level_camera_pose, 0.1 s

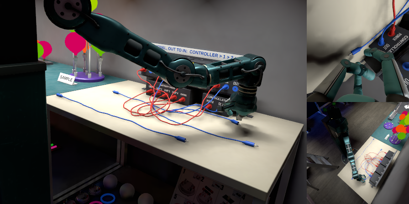R 350 332 962, 12 74 67, 13 -68 72, 39, tips 0 30 107, 23 13 153, -24 14 152. Base. Camera 367, 2 29 96, 100 -8 0
R588583491512574567513432572039t500500500i500500500m500500500 B500500500

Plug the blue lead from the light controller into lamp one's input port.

R588585491512574567513432572040m501500501
